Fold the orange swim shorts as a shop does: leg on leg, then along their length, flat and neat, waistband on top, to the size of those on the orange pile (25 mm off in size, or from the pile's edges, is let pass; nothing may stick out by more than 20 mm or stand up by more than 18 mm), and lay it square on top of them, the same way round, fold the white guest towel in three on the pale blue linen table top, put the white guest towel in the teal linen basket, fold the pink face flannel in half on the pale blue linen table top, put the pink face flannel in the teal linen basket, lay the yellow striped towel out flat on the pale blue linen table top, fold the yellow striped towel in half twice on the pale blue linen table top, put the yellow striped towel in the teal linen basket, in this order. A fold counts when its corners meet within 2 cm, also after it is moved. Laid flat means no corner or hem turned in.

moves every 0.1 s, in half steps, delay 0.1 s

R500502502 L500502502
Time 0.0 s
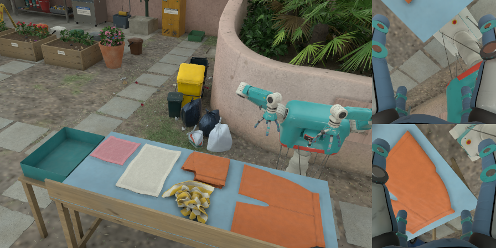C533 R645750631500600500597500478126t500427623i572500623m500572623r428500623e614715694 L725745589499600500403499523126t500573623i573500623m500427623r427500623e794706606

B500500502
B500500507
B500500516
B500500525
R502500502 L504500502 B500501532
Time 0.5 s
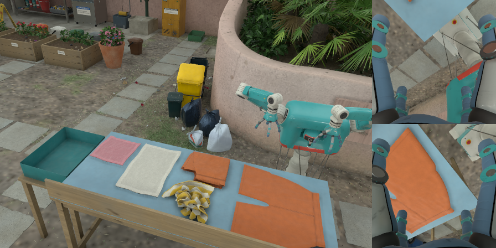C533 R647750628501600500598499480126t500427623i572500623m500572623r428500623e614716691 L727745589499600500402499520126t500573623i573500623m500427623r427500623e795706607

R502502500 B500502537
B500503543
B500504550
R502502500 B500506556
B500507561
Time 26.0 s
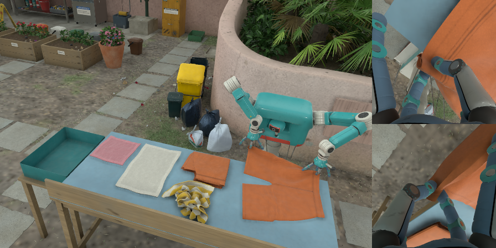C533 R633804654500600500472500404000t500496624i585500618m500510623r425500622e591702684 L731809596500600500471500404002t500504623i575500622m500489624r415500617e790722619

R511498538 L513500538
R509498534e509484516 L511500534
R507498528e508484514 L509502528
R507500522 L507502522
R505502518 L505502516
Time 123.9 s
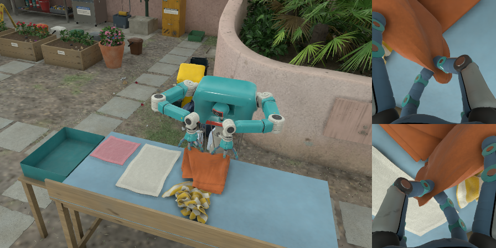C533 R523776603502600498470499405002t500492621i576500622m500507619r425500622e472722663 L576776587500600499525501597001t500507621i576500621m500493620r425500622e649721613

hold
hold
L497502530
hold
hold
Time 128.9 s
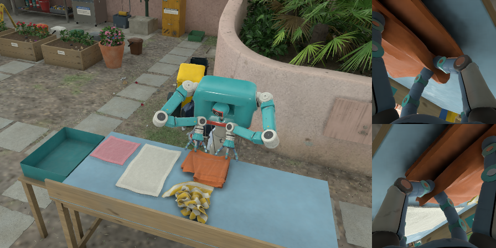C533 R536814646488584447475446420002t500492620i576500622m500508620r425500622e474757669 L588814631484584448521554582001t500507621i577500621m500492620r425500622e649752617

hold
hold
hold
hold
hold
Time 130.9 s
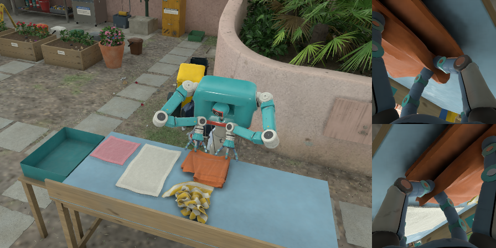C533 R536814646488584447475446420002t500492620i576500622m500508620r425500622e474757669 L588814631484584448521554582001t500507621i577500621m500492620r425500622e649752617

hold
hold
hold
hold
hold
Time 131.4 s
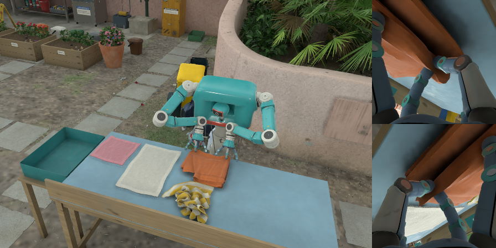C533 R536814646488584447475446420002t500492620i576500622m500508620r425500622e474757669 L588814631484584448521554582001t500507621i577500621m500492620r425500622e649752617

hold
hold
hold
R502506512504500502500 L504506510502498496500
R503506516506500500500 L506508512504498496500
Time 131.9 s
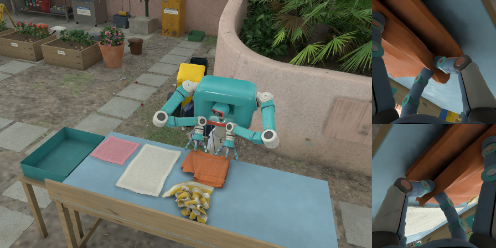C533 R536814646488584447475446420002t500492620i576500622m500508620r425500622e474757669 L588814631484584449521554582001t500507621i577500621m500492620r425500622e649752617

R503506518508500500500 L506508512504500496500
R503506518508500500500 L506508514506500496500
R505506518508500500500 L504508514506498496500
R505506520508500500500 L504508514506498496500
R503506518508500502500 L506508514506500496500
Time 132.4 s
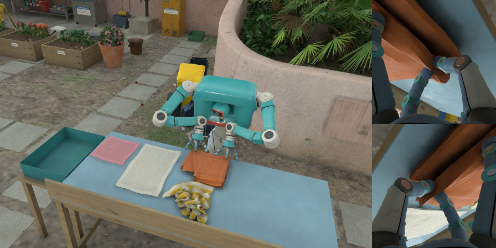C533 R536815648489587452474451417002t500492620i576500622m500508620r425500622e474757670 L588814632485586452521550584001t500507621i577500621m500492620r425500622e650752617

R503506518506500502500 L506508512504500496500
Re486476498
R502506514504500502500 L504508510502498496500
hold
L506506510
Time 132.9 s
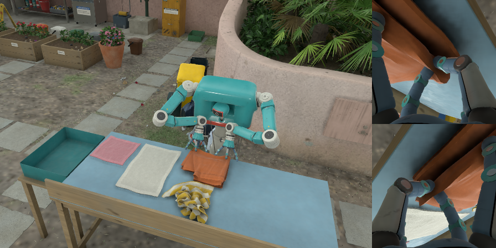C533 R536815649489588454474453416002t500492620i576500622m500508620r425500622e474756669 L589815632486588454521548585001t500507621i577500621m500492620r425500622e650752617

hold
Rm500478483 Lt500482487m500524482r499500500
Rt500509494i506500497m500486491r494500497 Lt500490493i505500498m500515490r493500497
Rt500494500i512500493m500504500r486500492 Lt500506499i513500492m500497499r488500493
Rt500485502i517500489m500515503r484500490 Lt500516502i518500488m500485503r483500488
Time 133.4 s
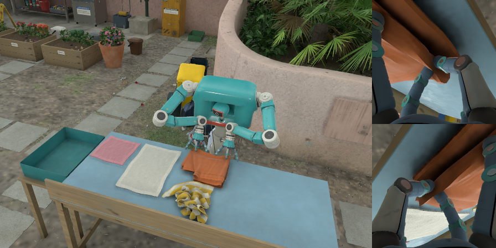C533 R536815649489588454474453416003t500492621i579500621m500508620r422500620e474756669 L589815632486588454521548585002t500508622i579500620m500492620r421500621e650752617

Rt500484503i514500490m500517504r486500491 Lt500516502i515500490m500483504r485500489
Rt500489502i510500492m500514503r490500493 Li510500493m500484503
Rt500496501m500506501 Lt500504500i504500497m500493501
Lm500499500
Rt500501500
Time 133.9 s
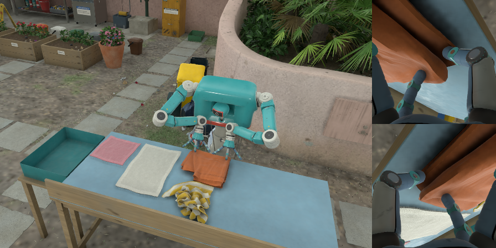C533 R536815649489589455474454415035t500475623i596500609m500524623r404500609e474756669 L589815633487588454521548585036t500524623i597500608m500475623r404500609e650752617

hold
hold
L500502508
hold
R504502506502498500500 L500502508502500498500
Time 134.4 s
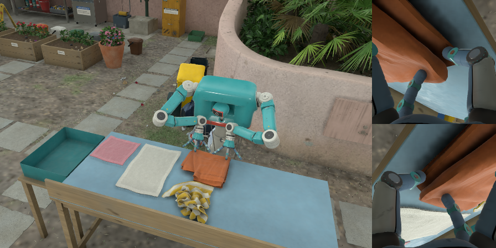C533 R536815649489589455474454415034t500476623i596500608m500524623r405500609e474756669 L589815633487588454521547585034t500524623i597500608m500476623r404500609e650752617

R504502506504498500500 L500502508504500498500
R502502508504500500500 L500502506504500498500
R502504508504500500500 L500502508504500498500
R504504508506500500500 L500502508504500498500
R504502508506500500500 L502502510504502498500
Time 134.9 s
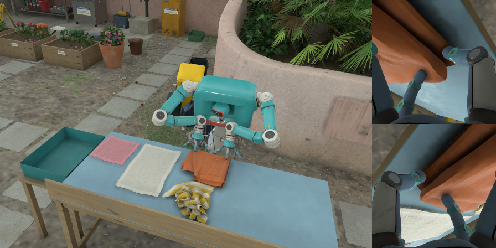C533 R536815650490590458473457414034t500476623i596500608m500524623r405500609e473755669 L589814633487590457522544587034t500524623i597500608m500476623r404500609e650751617

R504502510504500500500 L502502510504500496500
R504502512504500500500 L502502512506500496500
R504504514508500500500 L500502514508500498500
R505502516512498500500 L503502516510500496500
R507502518512498498500 L505502520510500496500
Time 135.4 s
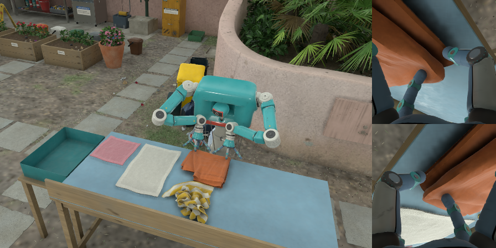C533 R537814651492593463472463412034t500476623i596500608m500524623r405500609e472755669 L590814635489592463523539589035t500524623i597500608m500476623r404500609e651751616

R509502522512500498500 L505502522510500496500
R509504524512500498500 L505504524512500496500
R509502524512498500500 L505502524512500496500
R507502520512498500500 L505500520512500496500
R506500514510500498500 L503500516512502496500
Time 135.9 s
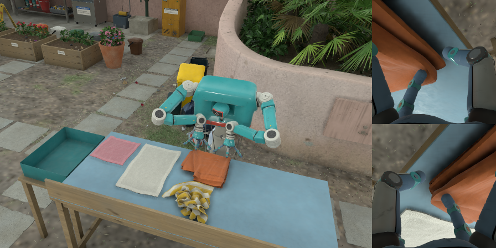C533 R538814655495596474472473408034t500476623i596500608m500524623r405500609e472754670 L591814639492596473523529593035t500524623i597500608m500476623r404500609e652750616

R502498510510500498500 L502496510510500496500
R500494508512500500500 L502492506510500496500
R500486506512500500500 L502486506510500496500
R502478506510500498500 L504478506512500496500
R500472506510498498500 L504472506512500496500
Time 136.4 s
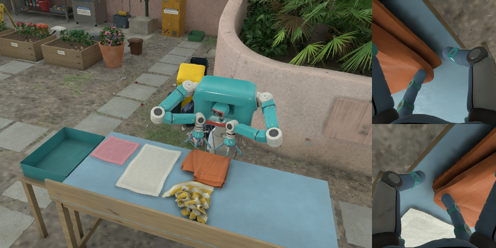C533 R538811656497599483471483406034t500476623i596500608m500524623r405500609e470751670 L592811640494598482524519595035t500524623i597500608m500476623r404500609e654748615

R498468506512498498500e482456503 L504466506510500496500
R498464506512500498500e482454503 L504462504510500496500
R498458506512500498500 L504458504512500496500
R498454504512500498500 L504454504512500496500
R498458504510500500500 L502456504510502496500
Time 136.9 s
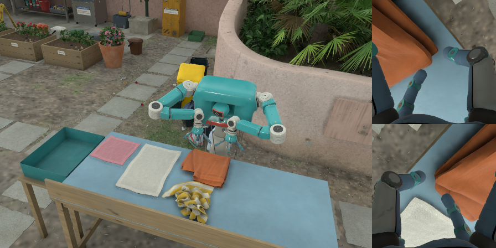C533 R536800656501600494471494405034t500476623i596500608m500524623r405500609e467741670 L593800639497600493525508597035t500524623i597500608m500476623r404500609e657740614

R500476504 L500474504
hold
hold
hold
hold
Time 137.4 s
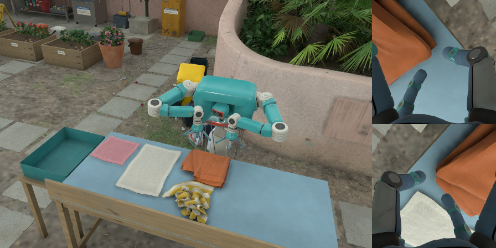C533 R536795656501600497471497404034t500476623i596500608m500524623r405500609e465736670 L593795639498600496526504597035t500524623i597500608m500476623r404500609e658735613

R506504506
R508506506 L500504510
hold
L498504508
hold
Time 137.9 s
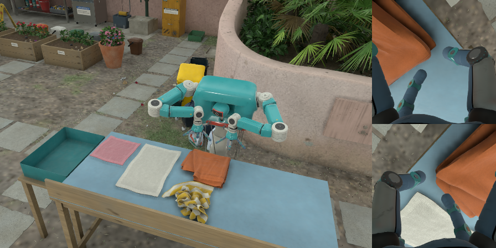C533 R536796656501600497471497404034t500476623i596500608m500524623r405500609e466736669 L593795639498600496526504597035t500524623i597500608m500476623r404500609e658736613

hold
R506504500t500504500m500496500 L494504502t500497500m500504500
R506506492t500505500 L490506496t500496500m500505500
R505510484502500500500t500505500m500495500 L484510493502500498500t500496500m500505500
R505514480t500505500m500495500 L480514489t500496500m500505500
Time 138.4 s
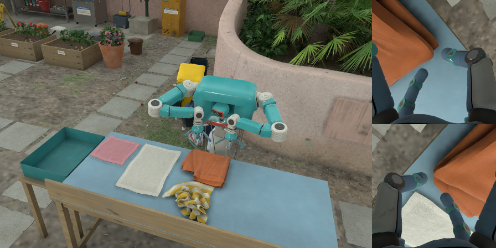C533 R536796654501600497470497404028t500480623i596500608m500521623r405500609e466737669 L592796637499600496526504597028t500521623i597500608m500479623r404500609e658736613

R503516480t500505500m500495500 L478516487502502500500t500496500m500505500
R503516480500498502500t500505500m500495500 L480516487t500496500m500505500
R505516480502498502500t500505500m500495500 L482516489502502498500t500496500m500505500
R505516482502500502500t500505500m500495500 L484516491502502498500t500496501m500506500
R506518488t500504500m500495500 L486518494t500496501m500506500
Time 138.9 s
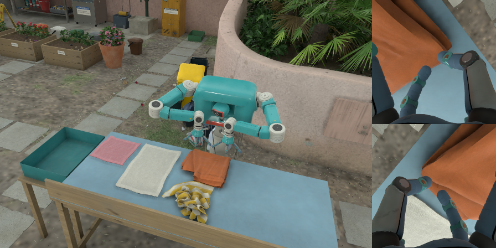C533 R536800647501600498471499404013t500488623i596500608m500514623r405500609e467738668 L587800632500600498527502596015t500515623i597500608m500486624r404500609e655738613

R504518492t500501499m500498499 L488518496502502500500t500495500
R504520496502500502500t500506497i499500501m500491496r500500499 L490518500t500496498i501500499m500505497
R504520500t500501500i501500499m500497500r499500499 L494518502500502500500t500491495i500500499m500513493r503500503
R506520502t500505498i501500500m500493497r499500499 L496518504t500498500i504500496m500500501r499500500
R504520504t500509495i497500503m500487492r501500501 L498518506t500501502i504500496m500497502
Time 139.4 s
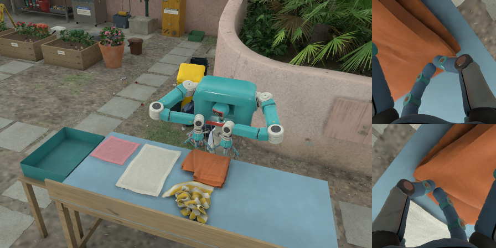C533 R536805645500600500471500404001t500493622i594500610m500507622r406500611e468741668 L584805630500600499528501596000t500507621i592500612m500496620r405500610e653740614

R504520504t500498501i503500498m500502501r497500497 L500520506i504500497
R504522504m500504503r497500497 L500520506i505500496
R504522504i505500495 L498518506
R504518504i506500494r497500497 L498518506i506500495
R504514504i507500493 L498514506i507500494
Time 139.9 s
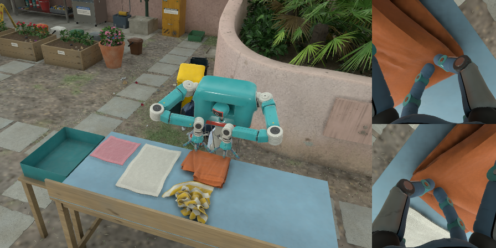C533 R536810645500600499471500404003t500492623i593500611m500508623r406500611e469744668 L584810630499600499528501596004t500509623i592500612m500492623r405500610e653743614

R504512504i505500495 L500512506i508500493
R504514504i506500495 L498512508i509500492
R504516506i506500494 L498514508i509500491
R504516506 L498514508i508500492
R504516504 L498514506
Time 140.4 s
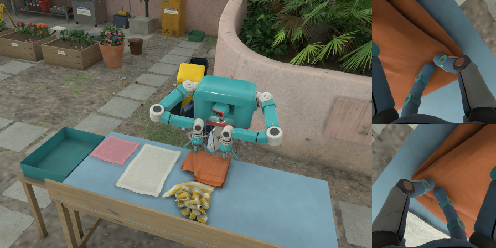C533 R536813645500600499471500404004t500491623i594500610m500509623r406500611e469746669 L585813630500600499528501596004t500509623i594500611m500492623r405500610e653745615

R506518504 L498514506i508500492
R506516504i506500494 L498514506i509500491
R504512504 Li510500490m500499501
Lm500498501
Ri507500493
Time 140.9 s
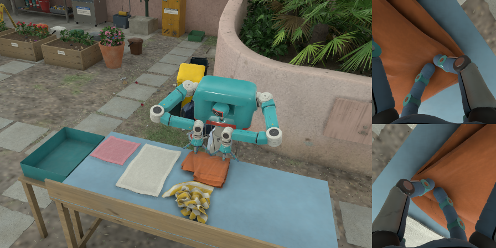C533 R536816645501600499471499404003t500492623i594500609m500508623r406500611e469748669 L584816630499600499528501596003t500509623i593500612m500493623r405500610e653747615

Ri508500493 Li511500489
Ri509500492
Ri508500493 Lm500497502
Rt500499501i506500494m500502501 Li512500488
Ri507500493 Li512500487
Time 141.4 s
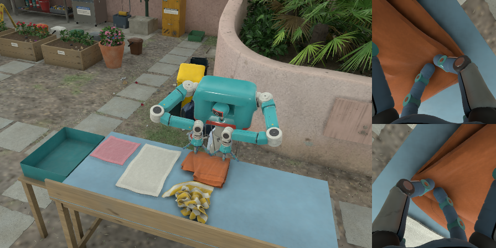C533 R536816645501600499471499404003t500492623i595500610m500508623r406500611e469748670 L585816630499600499528501596003t500508623i593500611m500492623r405500610e653747615

hold
Ri506500494 Lt500501500i513500487
Ri507500494 Li515500483
R506502504i508500493 Lm500497501
R504490504 L496496508i514500485
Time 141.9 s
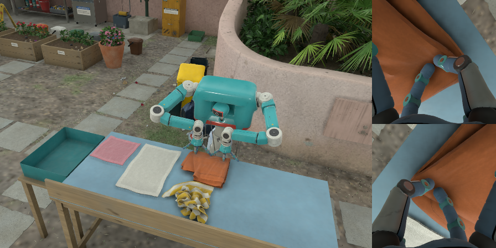C533 R536816645501600499471499404003t500491623i595500610m500508623r406500611e469748670 L585816630500600499528501596003t500508623i594500611m500492623r405500610e653747615

R502476506 L496490508i513500485
R500464506i507500493m500502501 L498482508i513500485
R500458504i506500493m500500499e504468488 L500476506m500497501
R500458498t500500499m500499499 L502474506i506500492m500499501
R500464490i503500497 L502472506i504500494m500501500
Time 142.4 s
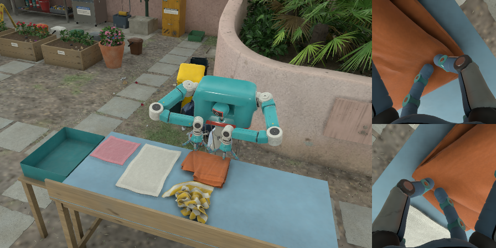C533 R535807645501600499471499404005t500491624i601500603m500509623r406500611e468743669 L584812630499600499528501596006t500509623i604500600m500489624r405500610e653745615

R497470476i498500503 L504474506i497500504
R495474458i495500505 L506476504i493500508m500502499
R492476444i494500506 L506478502i493500508
R490480436i497500502 L506480500
R490484430 L508480500
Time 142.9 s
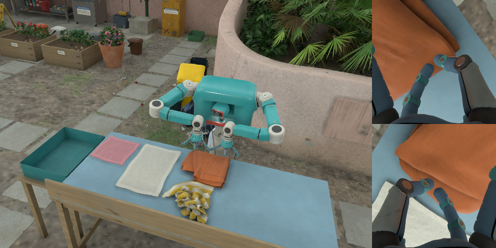C533 R533799633500600500471500404005t500491623i596500609m500509623r406500610e468736667 L586805630499600499528501596005t500509623i598500607m500491623r405500610e655740614

R492488428i501500499 L510480496
R494490434500498500500r497500497 L512482494i499500501
R498494442 L512482492
R502498446498498500500i503500497 L514482490
R506502448500496500500 L516484486
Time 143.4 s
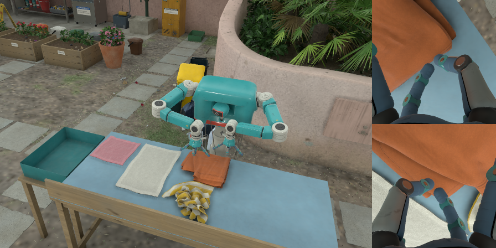C533 R531797614500600500472500404005t500491623i594500611m500509623r406500610e473734663 L589799626499600499528501596005t500509623i597500608m500491623r405500610e659736613

R514502452 L515486484
R521502455498494498500 L515486484
R527504457498492498500 L517486481502500498500
R533506461500490500500 L519488481
R539508469500490500500 L519490481500500500500
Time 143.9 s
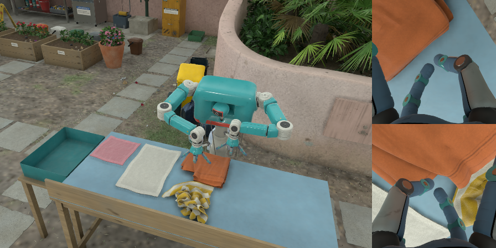C533 R532798597500600500472500404005t500491623i593500611m500509623r406500610e482735657 L593795620500600500529500596005t500509623i596500608m500491623r405500610e665732613

R543508479498488498500 L516492486
R546504493498484496500 L512494490
R546502505 L508496492
hold
R541496529
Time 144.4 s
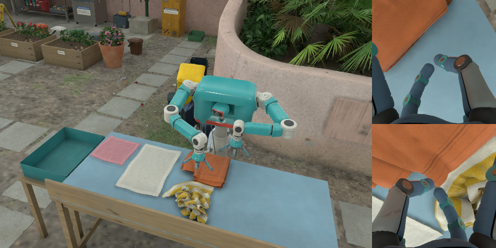C533 R535800586500600500471500404005t500491623i593500611m500509623r406500610e494736652 L597793615500600500529500596005t500509623i596500608m500491623r405500610e670730614

hold
R543494535
hold
hold
R543492535
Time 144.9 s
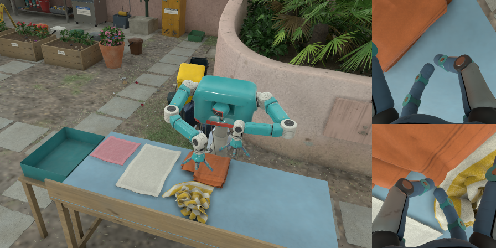C533 R534800586500600500471500404005t500491623i593500611m500509623r406500610e494736652 L597793616500600500529500596005t500509623i596500608m500491623r405500610e670730614

R543490535 L500500504
R543490535
hold
R543492535
hold
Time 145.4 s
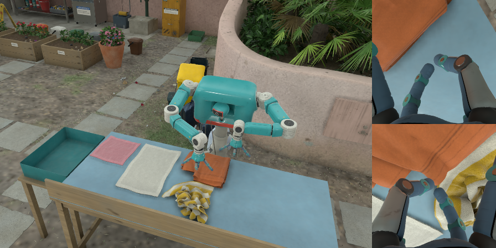C533 R534800586500600500471500404005t500491623i593500611m500509623r406500610e494736652 L597793615500600500529500596005t500509623i596500608m500491623r405500610e670730614

R543498535
R543508533500480498500
R543518533
R545526531
R545528531
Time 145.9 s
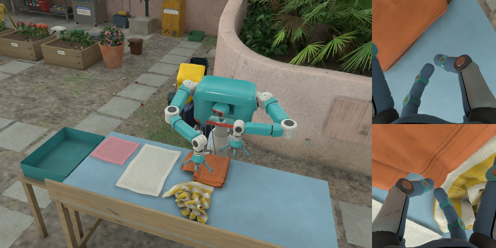C533 R534804585500600500472500404005t500491623i593500611m500509623r406500610e495737652 L597793615500600500529500596005t500509623i596500608m500491623r405500610e670730614

R549526532498480496500e562526488
R551522536
R553518536500480494500
R553518538
R557514538r498500498
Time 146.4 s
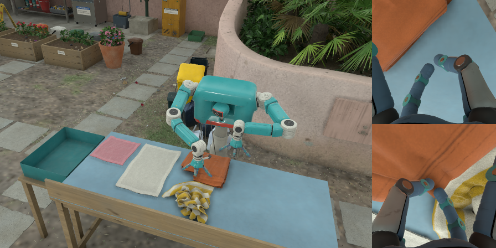C533 R533813585500600500472500404005t500491623i593500611m500509623r406500610e497741652 L597793615500600500529500596005t500509623i596500608m500491623r405500610e670730614

R559508540t500503499i502500498m500495498r499500499
R559504540t500506497i499500500m500490495r501500501
R557500540t500507496i497500503m500490494r504500503
Rt500504498i496500503m500494497r505500504
Rt500503499i497500502m500497498r505500504
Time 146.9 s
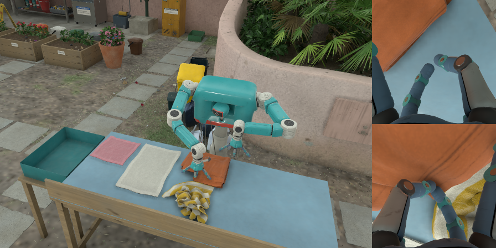C533 R533817584499600500472500404000t500494621i590500614m500504620r409500613e499744652 L597793615500600500529501596005t500509623i596500608m500491623r405500610e670730614

Rt500502499i497500502r505500503
R559488540t500502499i497500502m500498499r502500501
R559482540t500501500i497500502m500499500
R559476540i498500501r502500501
R557472540t500501500m500499500
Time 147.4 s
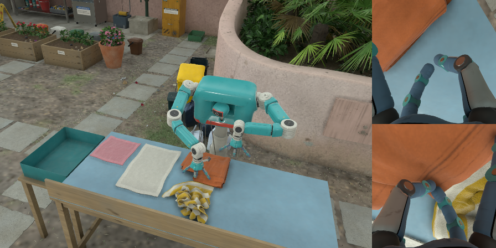C533 R533816584500600500471500404000t500493622i586500616m500505621r414500616e498744652 L597793615500600500529500596005t500509623i596500608m500491623r405500610e670730614

R557468540m500499500r501500500
R555466540t500498501i511500492m500504502r489500491
R555464538r488500491
R553466538m500503501
R553468542
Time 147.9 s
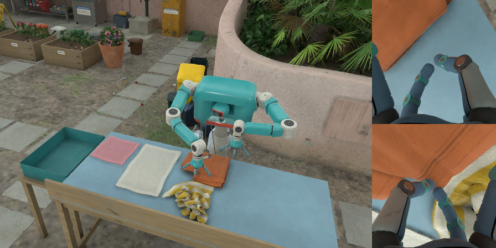C533 R533809584500600500472500404002t500492623i594500610m500508623r406500610e497741652 L597793615500600500529500596005t500509623i596500608m500491623r405500610e670730614

R550472550498482498500
R550474562498484498500
R546478577500486498500e512500496
R545480587500488498500
R541482593500490500500
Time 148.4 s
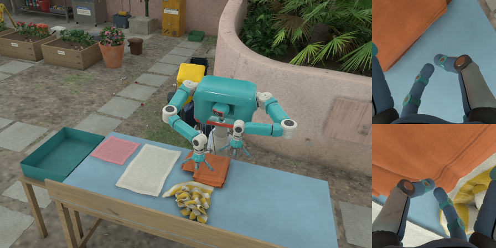C533 R535804592500600500471499404003t500492623i596500609m500509623r404500608e491738654 L597793615500600500529500596005t500509623i596500608m500491623r405500610e670730614

R539486595500494500500
R533492591
R529496585502496500500
R527500579502498500500
R524504575500500500500
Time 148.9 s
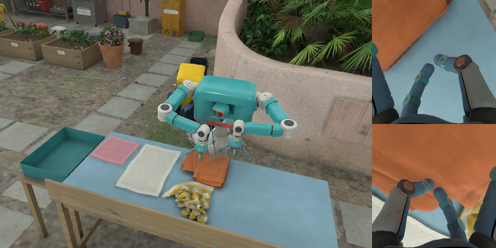C533 R542802612500600499472499404003t500492623i596500609m500509623r404500608e483737657 L597793615500600500529500596005t500509623i596500608m500491623r405500610e670730614

R525510579
R525514581e502518502
R522516577
R520516569
R518518557
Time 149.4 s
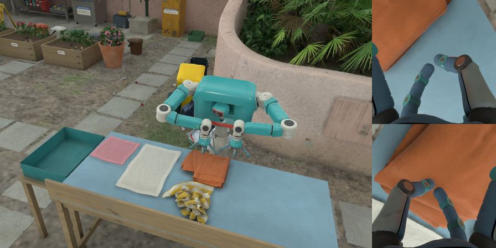C533 R548805632500600499472499404004t500492623i596500609m500509623r404500608e481739659 L597793615500600500529500596005t500509623i596500608m500491623r405500610e670730614

R513520542
R509520524
R506520512
R502522506
R502522504
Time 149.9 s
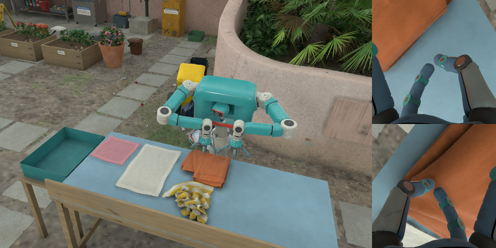C533 R550809639500600499472499404004t500492623i596500609m500509623r404500608e482744659 L597793615500600500529500596005t500509623i596500608m500491623r405500610e670730614

R502522504
R502520506
R502520506
R502518504
R502514504
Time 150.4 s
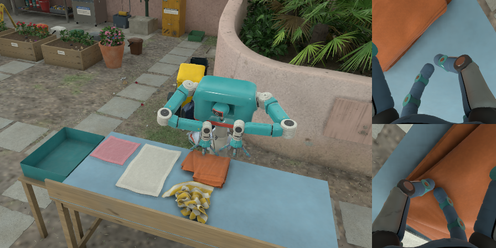C533 R550815639500600499472499404003t500492623i596500609m500508623r404500608e482747660 L597793615500600500529500596005t500509623i596500608m500491623r405500610e670730614

R502512506t500499500
hold
Rm500501501
R502504504
R502500504t500499501m500502501
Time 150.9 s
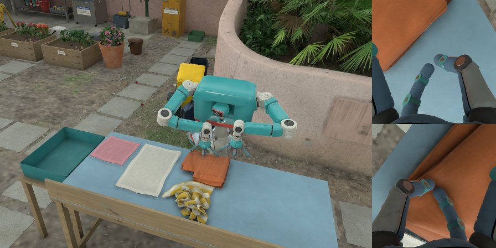C533 R550816639500600499472499404003t500492623i596500609m500508623r404500608e482748660 L597793615500600500529500596005t500509623i596500608m500491623r405500610e670730614

R502486506
R502474506
R502470506m500502501
R502468506m500501500
R502468506t500501500m500499500
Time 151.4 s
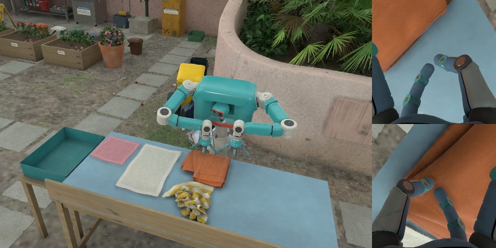C533 R550810639500600499472499404005t500491624i596500609m500509624r404500608e481745660 L597793615500600500529500596005t500509623i596500608m500491623r405500610e670730614

R504474504
hold
hold
R502502506
hold
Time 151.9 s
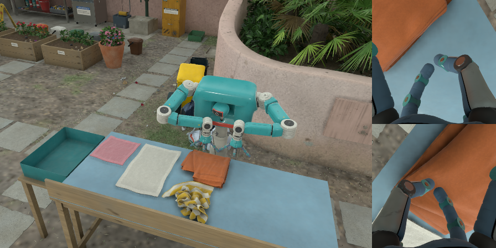C533 R550806639500600499472499404004t500492624i596500609m500508623r404500608e481742659 L597793615500600500529500596005t500509623i596500608m500491623r405500610e670730614

hold
hold
R502504506
hold
hold
